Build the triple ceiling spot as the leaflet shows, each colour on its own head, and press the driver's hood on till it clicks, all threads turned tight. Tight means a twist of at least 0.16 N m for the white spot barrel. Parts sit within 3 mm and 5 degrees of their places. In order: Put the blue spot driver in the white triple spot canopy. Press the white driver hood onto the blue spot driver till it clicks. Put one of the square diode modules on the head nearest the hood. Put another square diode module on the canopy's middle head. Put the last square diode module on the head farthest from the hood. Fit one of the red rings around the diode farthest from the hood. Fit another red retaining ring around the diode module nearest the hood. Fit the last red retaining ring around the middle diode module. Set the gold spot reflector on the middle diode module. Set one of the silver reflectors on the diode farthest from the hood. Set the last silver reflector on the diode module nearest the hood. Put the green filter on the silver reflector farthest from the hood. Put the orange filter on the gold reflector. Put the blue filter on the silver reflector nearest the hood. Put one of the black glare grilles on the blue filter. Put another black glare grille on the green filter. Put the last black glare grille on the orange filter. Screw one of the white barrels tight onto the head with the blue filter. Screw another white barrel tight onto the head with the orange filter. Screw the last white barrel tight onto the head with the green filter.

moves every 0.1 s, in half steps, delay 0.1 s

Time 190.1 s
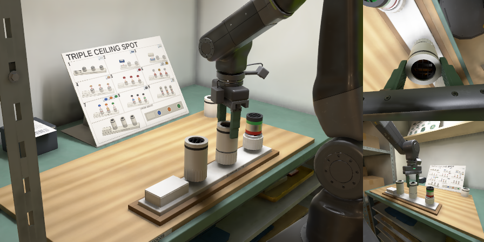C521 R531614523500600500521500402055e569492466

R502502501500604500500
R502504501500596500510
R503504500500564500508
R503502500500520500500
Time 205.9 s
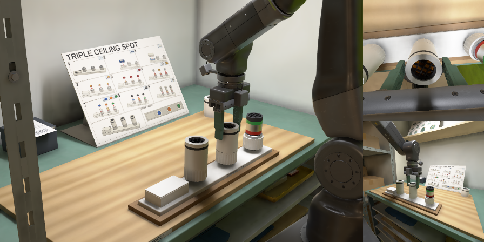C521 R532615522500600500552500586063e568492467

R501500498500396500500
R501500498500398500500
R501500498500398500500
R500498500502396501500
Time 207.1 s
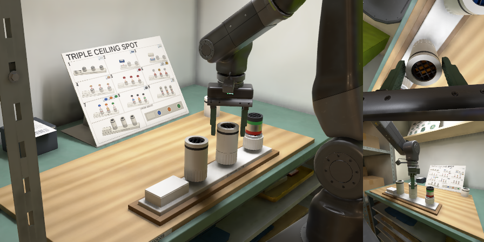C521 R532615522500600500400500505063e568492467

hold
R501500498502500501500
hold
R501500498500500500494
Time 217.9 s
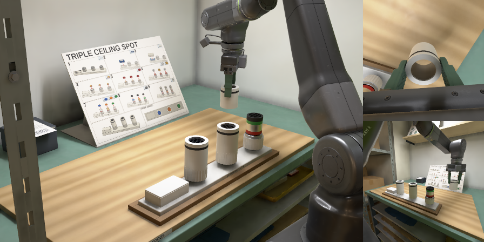C521 R540608590500600501523499597055e560510508

R526462402498472499500
R527462400498472499500
R527462400500472500500
R526462402500472500500
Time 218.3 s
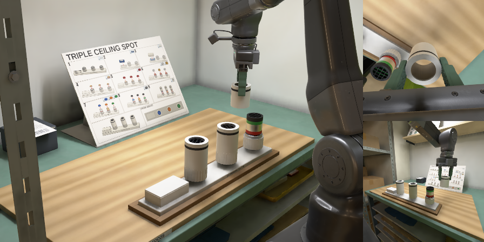C521 R546600569500600500502500600055e567498489

R523468412498472499500
R519476427498472499500
R514490448498472499500
R509502464500474500500
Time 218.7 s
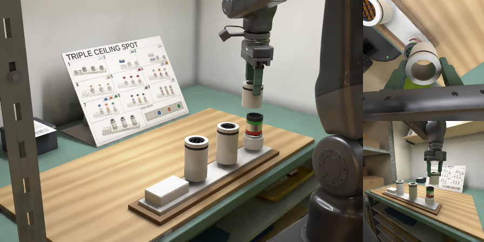C521 R551594550500600501481499598055e575492471

R505504484500484500500
hold
hold
hold
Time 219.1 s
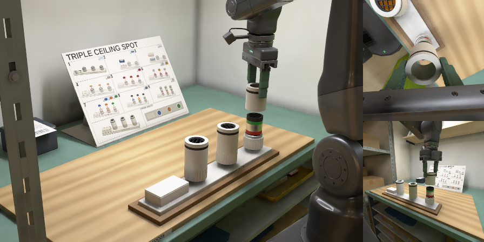C521 R552594546500600500468500595055e576491468

hold
R500500500
hold
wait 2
R501510498
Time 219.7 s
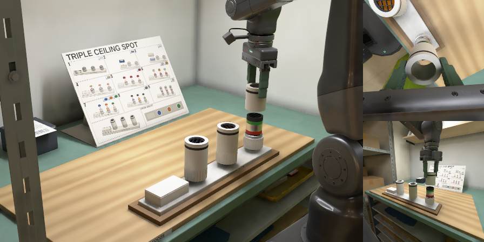C521 R552594546500600500469500595055e576491468

R501522498
R501526498
R501526498
R501532498
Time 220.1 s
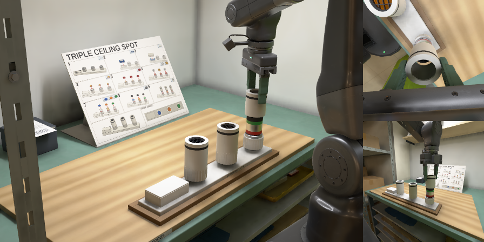C521 R552600546500600500469500595055e575492471

R501540498
R500542500
R501538498
R501532498
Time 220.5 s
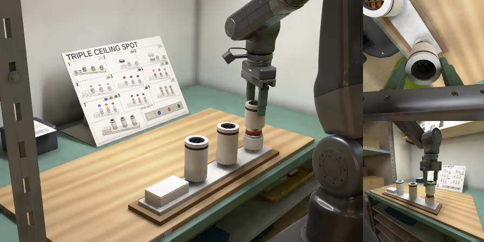C521 R552609546500600500469500595055e572493476

R500524497
R498516499
R501512498
R501506498
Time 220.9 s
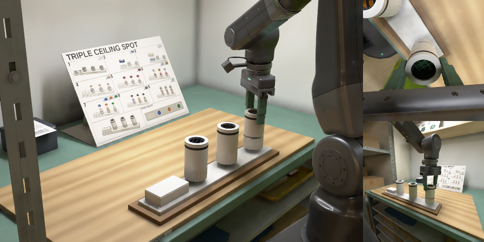C521 R552613546500600500469500595055e571494478

hold
hold
R501498498
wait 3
R501500498500542500506
R501502498500586500500
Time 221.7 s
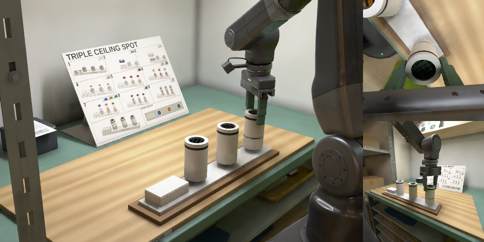C521 R552613546500600500481500598055e571494478

R501502498500600500500
R501502498500602500500
R501502498502602501500
R501502498502602501500
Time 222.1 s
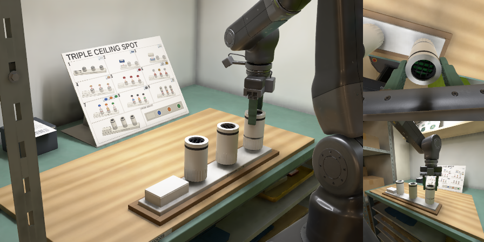C521 R552613546500600500554500584055e571494478

R501502498500602500500
R501502498500602500500
R501502498500602500500
R501502498500602500500
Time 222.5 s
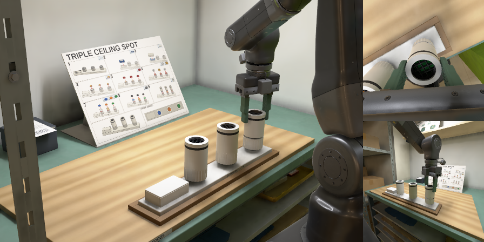C521 R552613546500600500595500532055e571494478

R501502498500602500500
R501502498500602500500
R501502498500602500500
R501502498500600500500
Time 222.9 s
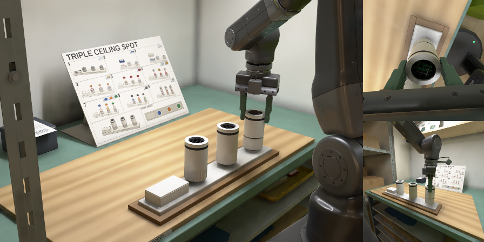C521 R552614546500600500586500449055e571494479

R501502498500600500500
R501502498500602500500
R501502498500602500500
R501502498500602500500
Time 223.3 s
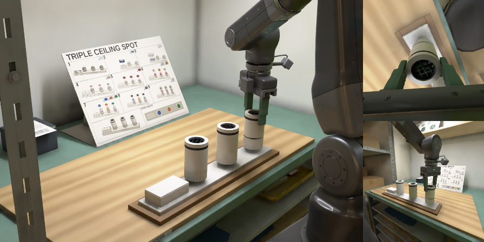C521 R552614546500600500526500404055e571494479

R501502498500602500500
R501502498500602500500
R501502498500602500500
R501502498500596500510
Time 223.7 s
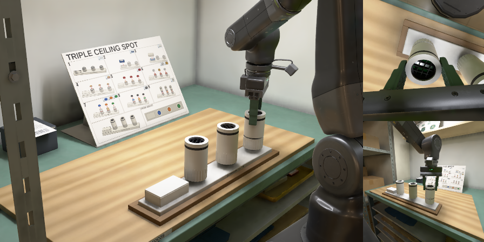C521 R552614546500600500452500412055e571494479

R501502498500562500508
R501502498500520500500
R501502498500464500500
R501502498500416500500
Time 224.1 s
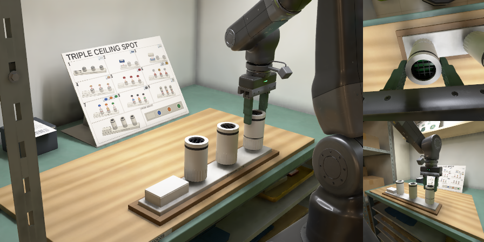C521 R552614546500600500438500421063e571494479

R500500500500394500500
R498500499500392500500
R500500497500392500500
R501498498500392500500
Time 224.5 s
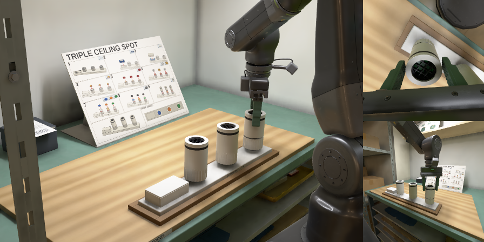C521 R552614546500600500514500401063e570494479

R501498498500392500500
R501500498500392500500
R500500497500392500500
R500498497500392500500
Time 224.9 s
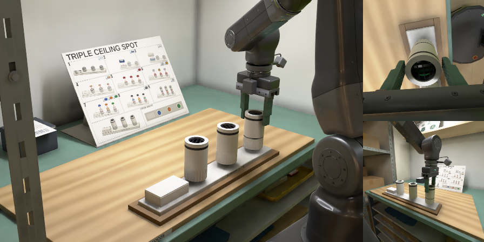C521 R553614546500600500576500435063e570494479

R500498500500392500500
R500500500500392500500
R501500498500394500500
R501500498500394500500
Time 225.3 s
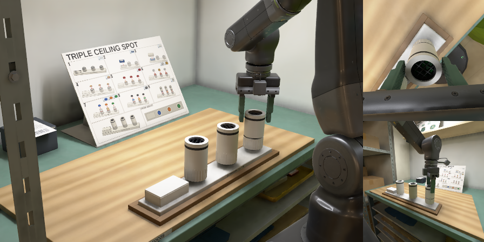C521 R552614546500600500598500521063e570494479

R501498498500392500500
R500498497500392500500
R500498497500392500500
R500500500500392500500
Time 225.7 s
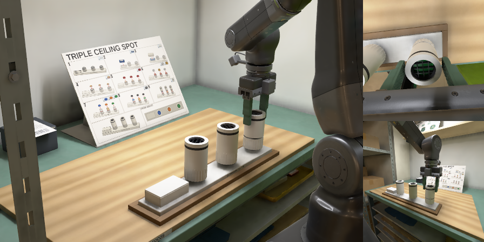C521 R552614546500600500552500586063e571494479

R500500500500392500500
R501500498500392500500
R500498497500392500500
R501498498502392501500
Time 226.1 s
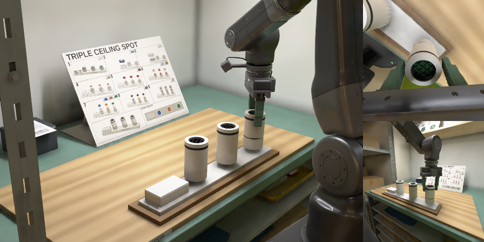C521 R552614546500600500483500599063e570494479

R500500500502392501500
R501500498500392500500
R500498497500392500500
R500498497500394500500
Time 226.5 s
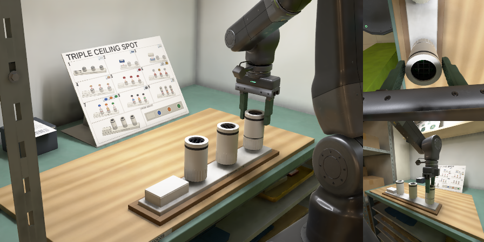C521 R552614546500600500411500546063e571494479

R501500498500394500500
R500500500500398500489
R500500500502432501500
R501498498502472501500
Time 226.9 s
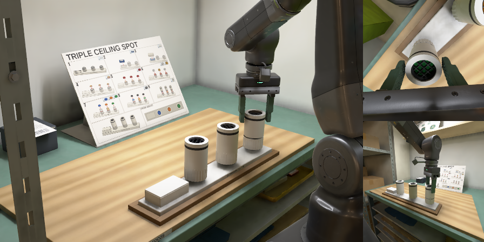C521 R552614546500600500402500479055e570494479

R501498498500492500500
hold
R501498498500502500495
hold
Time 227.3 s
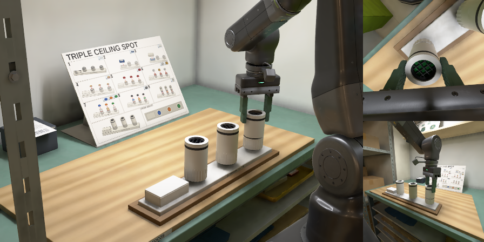C521 R552614546500600500403500475056e570494479

hold
hold
R501498498500544500500
R501498498500590500500
R501498498500608500500
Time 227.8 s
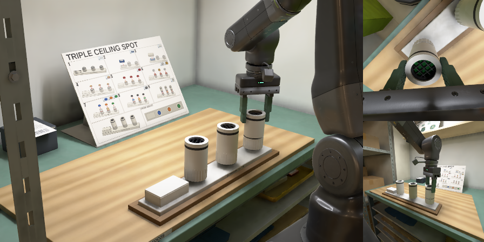C521 R552614546500600500400500499056e570494479

R500498497500608500500
R500498497500608500500
R500498497500608500500
R500498497500608500500
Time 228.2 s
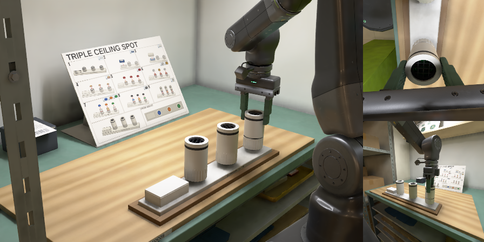C521 R552614546500600500431500572056e570494479

R500498497500608500500
R500498497500608500500
R501498498500608500500
R500498500500608500500
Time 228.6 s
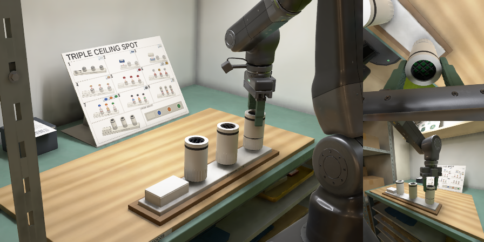C521 R553614546500600500506500600056e571494479

R500498500500608500500
R500498500500608500500
R500498500500608500500
R500498500500608500500
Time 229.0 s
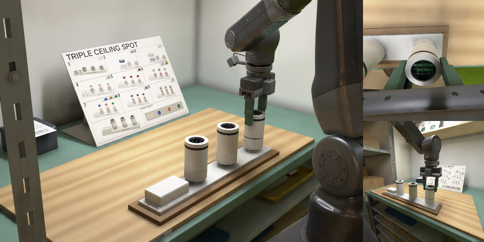C521 R552614546500600500570500572056e570494479

R500498500500608500500
R500498500500608500500
R500498500500608500500
R500498500500608500500
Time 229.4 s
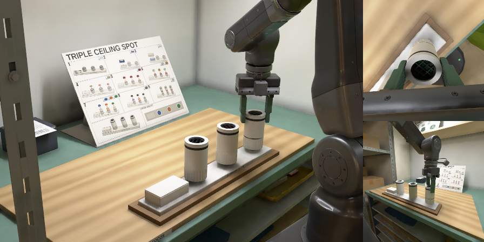C521 R552614546500600500599500488056e570494479

R500498500500608500500
R501498498500608500500
R501498498500608500500
R501498498500608500500
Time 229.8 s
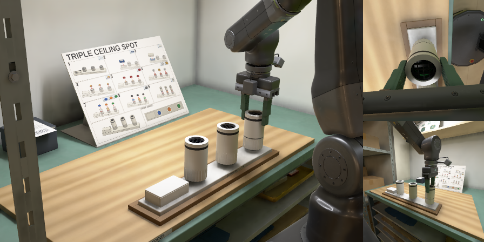C521 R552614546500600500567500426056e570494479

R501498498500608500500
R501498498500608500500
R501498498500608500500
R501498498500608500500
